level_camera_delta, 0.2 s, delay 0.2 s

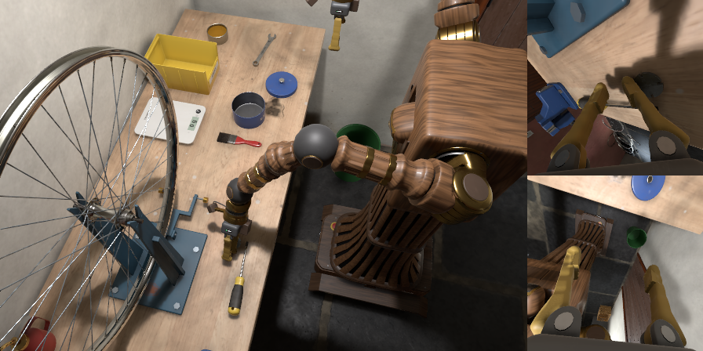R 191 774 897, 3 100 0, 23 0 97, 100. L -126 1094 358, -19 82 -54, 29 57 77, 23. Camera 1998, -2 87 49, 100 3 0

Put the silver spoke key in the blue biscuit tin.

R500500500 L503501512500501500501
